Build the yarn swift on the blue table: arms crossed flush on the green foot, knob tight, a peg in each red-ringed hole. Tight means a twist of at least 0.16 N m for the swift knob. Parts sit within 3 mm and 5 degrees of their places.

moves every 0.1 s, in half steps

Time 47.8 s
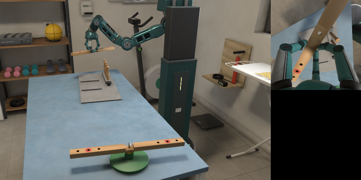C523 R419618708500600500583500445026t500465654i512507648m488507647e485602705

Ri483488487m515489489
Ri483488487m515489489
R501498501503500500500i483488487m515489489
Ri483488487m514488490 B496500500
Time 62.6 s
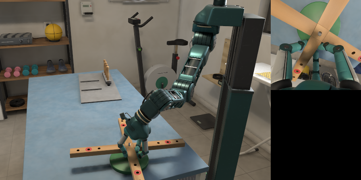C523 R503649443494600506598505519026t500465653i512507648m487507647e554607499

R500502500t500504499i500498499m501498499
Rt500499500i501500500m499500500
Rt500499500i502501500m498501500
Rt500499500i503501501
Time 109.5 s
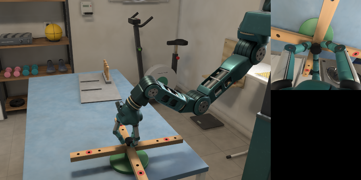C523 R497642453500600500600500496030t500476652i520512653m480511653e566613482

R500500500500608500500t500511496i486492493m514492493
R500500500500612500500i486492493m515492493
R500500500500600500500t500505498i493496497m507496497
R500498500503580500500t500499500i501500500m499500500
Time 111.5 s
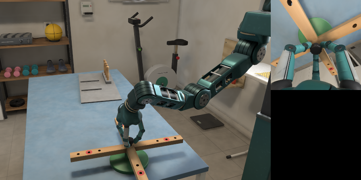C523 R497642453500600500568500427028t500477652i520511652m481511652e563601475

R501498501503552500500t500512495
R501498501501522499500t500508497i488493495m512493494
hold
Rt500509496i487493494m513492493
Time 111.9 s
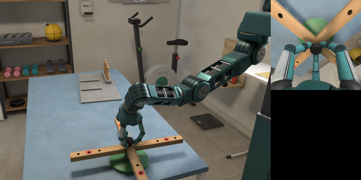C523 R497642453500600501549500413029t500477652i520511653m481511653e561593473

Rt500510496i486492493m515492493
Rt500505498i493496497m507496497
Rt500499500i500500501m500500501
R501498501500482500500i501501500m499501500
R500498500500458500500t500498500i502501500m499501500
R501500499499428499500t500498500i502501499m499501499
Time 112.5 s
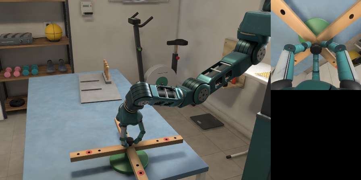C523 R497642453500600501561500421033t500475652i521512653m479512653e562597474

R501500499497404500500t500497500i502501500m498501500
R501502501499392501500i502501500m498501500
R500500503500390500500t500501500i499500500m501499500
R500500503500402500500t500505500i495497500m505497500
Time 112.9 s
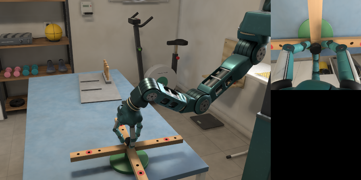C523 R498642453501600500599499484037t500473652i523513653m478513653e566611481

R499500501499418501500
R500500500499464501500t500505500i495497500m505497500
R499500501500520500500t500503498i495497497m505497497
R500502500500566500500t500508496i489494494m512493493
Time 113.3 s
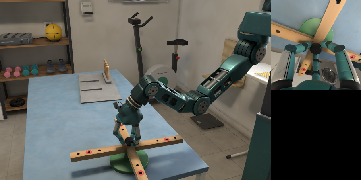C523 R497642453500600500599500511030t500476653i520512653m480511654e566614483

R500502500500596500500t500512494i483490491m518490490
R500500500500608500500t500513494i483490491
R500498500500612500500t500512495i484491492
R500498500501600501500t500505498i492496497m508495497
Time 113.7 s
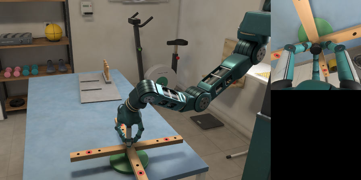C523 R497642453500600499580499440028t500477652i520511652m481511652e564605477

R500498500503582500500t500499500i501500500m499500500
R500498500501536499500
R500498500500480500500t500498500i502501500m499501500
R500500500500434500500t500498500i502501500m499501500
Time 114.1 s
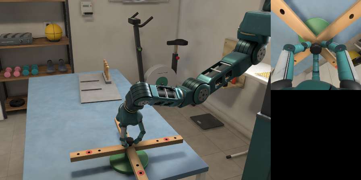C523 R497642453500600500561500421033t500475652i521512653m479512653e562598474

R501500501500404500500t500498500m498501500
R501500501500392500500
R501500501500390500500i499500500m500500499
R499500501499400501500t500504501i495497500m505497500
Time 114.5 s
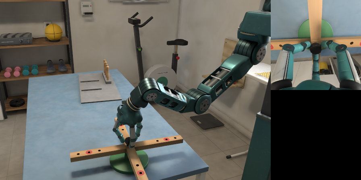C523 R498642453501600501599499484036t500473652i523513653m478513653e566611481

R499500501499420501500m505497500
R500500500500464500500t500504500i495497500
R499500501500520500500i497498499m502499499
R500502500499566499500t500506497i491495496m509495496
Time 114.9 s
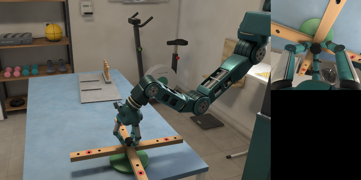C523 R497642453500600501599500511031t500476653i521512654m480512654e566614483

R500502500499596499500t500511495i486492492m515491492
R500502500500608500500i486492493
R500500500501610501500t500511496i486492493
R500500500503600500500t500505498i493496497m507496497
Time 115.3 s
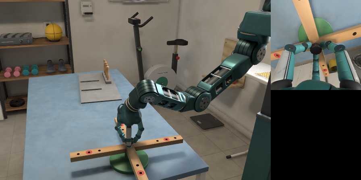C523 R497642453500600499580499440029t500477652i520511653m481511653e564605477

R500500500503582500500t500499500i500500501m500500501
R501498501500536500500i501501500m499501500
R501500501500480500500t500498500i501501500m498501500
R500502500500434500500t500498500i502501499m498501499
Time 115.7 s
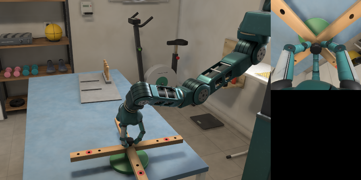C523 R497642453500600500561500421033t500475652i521512653m479512653e562598474

R501500499500404500500t500497500i503502500m497502500
R501498501500390500500t500497500
R500500503500388500500t500501500i499499500m501499500
R499500501499402501500t500505500i495497499m505497499
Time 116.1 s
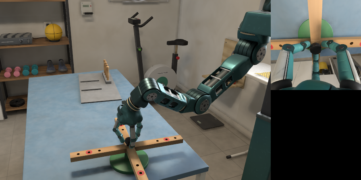C523 R498642453501600501599499484038t500472652i524514653m477513653e566612481

R499500501499420501500t500505500
R500500500500464500500t500505500i495497500m505497500
R500500500500520500500t500502499i496498499m503498499
R500500500499566499500t500507497i491495496m509495496
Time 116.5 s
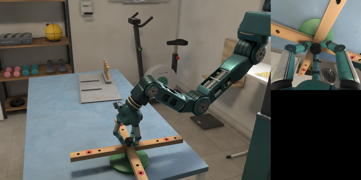C523 R497642453500600501599500511031t500476653i521512653m480512653e566614483

R500502500499596499500t500509495i488493493m512493493
R500502500500610500500t500510496i488493494m513493494
R500500500501612501500t500510496i487493494m513492494
R500498500503600500500t500505499i494496498m506496498
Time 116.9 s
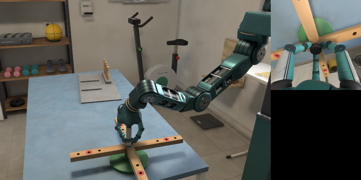C523 R497642453500600499580499439029t500477652i520511652m481511652e564605477

R500500500503580500500t500499500i500500501m500500501
R500500500501534501500i501501500m499501500
R500500500500480500500t500498500i501501500m498501500
R500500500499434499500t500498500i502501500
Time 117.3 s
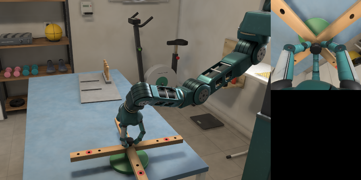C523 R497642453500600500561500421033t500475652i521512653m479512653e562598474

R501500501499406499500t500498500i502501500m498501500
R501500501500392500500
R500500503499388501500t500501500i499499500m501500500
R499500501499400501500t500505500i495497500m505497500
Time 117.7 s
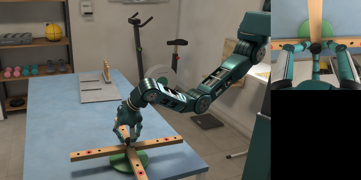C523 R498642453501600500599499484036t500473652i523513653m478513653e566612481

R499500501499420501500
R500500500500464500500t500505500i498499500m505497500
R500500500500520500500t500503498i494497497m505497497
R500500500500566500500t500507497i489493494m511494494
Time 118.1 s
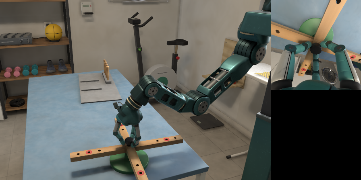C523 R497642453500600500599500511031t500476653i521512653m480511654e566614483

R500502500500596500500t500509496i486492493m513493493
R500500500500608500500m513492493
R500500500500610500500t500511496i485491493m514492493
R500498500503600500500t500512495i484491492m516491492
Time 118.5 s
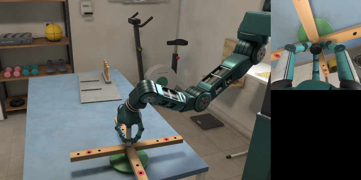C523 R497642453500600499580499440029t500477652i520511652m481511652e564605477

R500498500503580500500i483490491m517490491
R501498501501552501500
R501498501500522500500
hold
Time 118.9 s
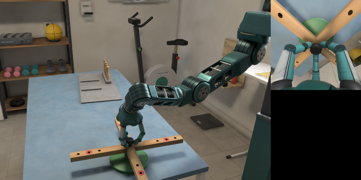C523 R497642453500600500549500413028t500477652i520511652m481511652e561594473

R501498501500500500500t500508497i488493495m512493495
Rt500509496i487493494m513493494
Rt500510496i486492493m514492493
Rt500505498i493496497m507496497
Rt500499500i499500500m501500500
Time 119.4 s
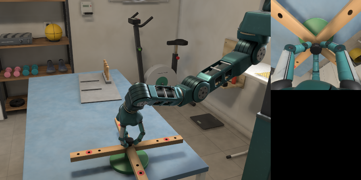C523 R497642453500600500549500413029t500477652i520512653m481511653e561594473

R500498500500484500500i501500500m499500500
R500500500500458500500t500498500i501501500m499501500
R503500500499428499500t500498500i502501500m498501500
R501500501499404499500t500497500m498501500
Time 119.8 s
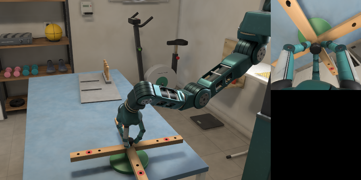C523 R498642453501600500578499438034t500474652i522513653m479512653e563602475

R500500503500392500500i502501500
R500500503500390500500t500501500i499499499m501500499
R500500500499400501500t500505500i495497499m506497499
R499500501499420501500m505497500
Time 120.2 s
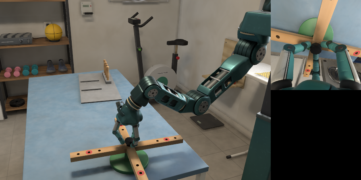C523 R497642453500600500600500509032t500475652i521512653m480512653e566613483

R500500500500464500500t500505500i499499500
R499500501500520500500t500503499i496498498m503498498
R500502500500566500500t500507497i490494496m510494495
R500502500500596500500t500509496i487493494m513493493
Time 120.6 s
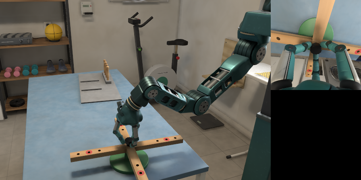C523 R497642453500600500599500487029t500477652i520512652m481511652e566613482

R500500500500610500500t500509496i487493494
R500500500500612500500t500510496i487493494m513492494
R500500500503600500500t500505498i494496497m506496497
R501500501503582500500t500499500i500500501m499500500
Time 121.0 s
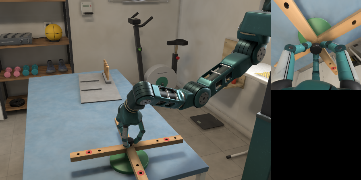C523 R497642453500600500563500422029t500477652i520512652m481511652e563600475

R501500501501536501500i501501500
R501500501500480500500t500498500i502501500m499501500
R500500500499434499500t500498500i502501500m499501500
R500500500499404499500t500497500i503501500m498501500
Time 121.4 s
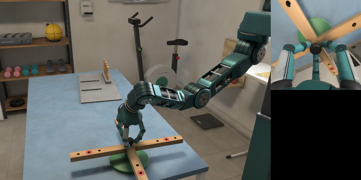C523 R497642453501600500578499437034t500474652i522513652m479512653e563602475

R500500500500392500500i502501500
R500500503499388501500t500501500i499500500m501500500
R500500503499400501500t500505500i496497500m505497500
R499500501499418501500
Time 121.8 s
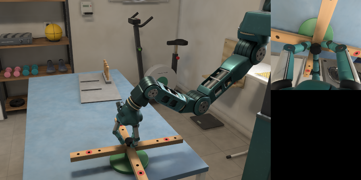C523 R497642453500600500600500508032t500475653i521512653m480512653e566613483

R500500500500464500500t500505500i496497500m505497500
R500500500500520500500t500503499i496498498m504497498
R500500500500566500500t500507497i490494495m511494494
R501500501500596500500t500512494i484491491m517490490
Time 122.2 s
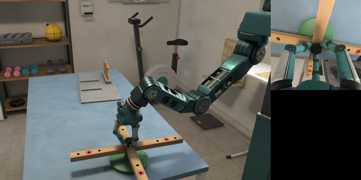C523 R497642453500600500599500487029t500477653i520512652m481511653e566613482

R501500501500610500500t500513494i483490491m517490490
R500500500500610500500t500512495i484491493m516491492
R500498500503598500500t500505498i493496497m508496497
R501498501503582500500t500499500i500500501m500500501
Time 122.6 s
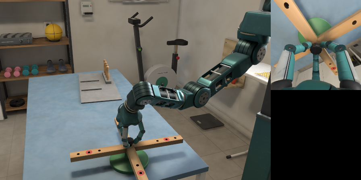C523 R497643453500600500563500422029t500477652i520512652m481511653e563601475

R501498501501536501500t500498500i501501500m499501500
R501498501500480500500t500498500i502501500m499501500
R501500499499434499500t500498500i502501499m498501499
R500500500499404499500t500497500i502501499
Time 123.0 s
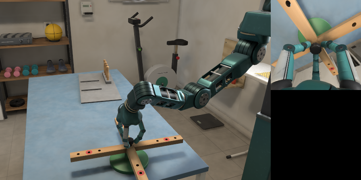C523 R498642453501600500578499438034t500474652i522513652m479512653e563602475

R501500501500390500500t500498500i501501500m498501500
R500500503499388501500t500501500m501500500
R499500501499400501500t500505500i497498501m504497500
R499500501499420501500
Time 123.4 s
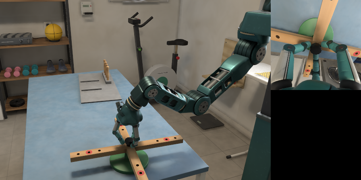C523 R497642453500600500600500509033t500475652i522513653m480512653e566613483

R500500500500466500500t500505500i496498500m505497500
R501500501500520500500t500501500i498499499m502499499
R501502501500566500500t500505498i492496496m509495496
R500502500500596500500t500509496i488493494m513493493
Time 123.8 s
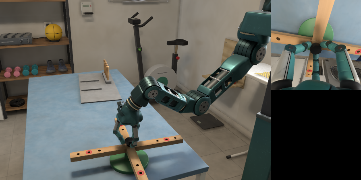C523 R497642453500600500599500487030t500476653i520512652m481511653e566613482

R500500500500608500500t500510495i488493494m513492493
R500500500500612500500t500511495i488493494m513492493
R500500500503600500500t500505498i494497497m506496497
R500498500503580500500t500500501i501500500m500500501
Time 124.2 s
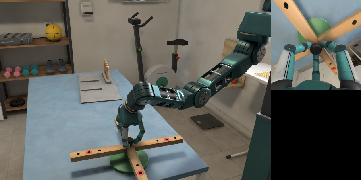C523 R497643453500600500563500422029t500477652i520512652m481511652e563601475

R501498501500536500500t500498500i501501500m499501500
R501500501500480500500t500498500i502501500m498501500
R501500501500434500500t500498500i502501500m498501500
R500500500500404500500t500497500i502501500m498501500
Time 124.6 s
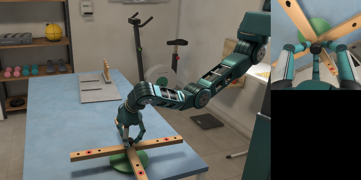C523 R498642453500600500578500438035t500474653i522513652m479512653e563602475

R500500500500392500500t500498500
R501500501500390500500t500501500m501500500
R500500503500400500500t500505500i497498501m505497500
R499500501499420501500t500505500
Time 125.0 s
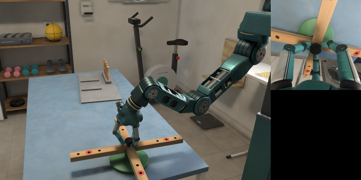C523 R497642453500600501600500509033t500475653i522513653m480512653e566613482

R499500501499464501500t500505500i496498500m505497500
R500500503499520499500t500501499i499499499m502499499
R501500501499566499500t500505498i492496497m509495496
R500502500500596500500t500510495i487493494m515492492
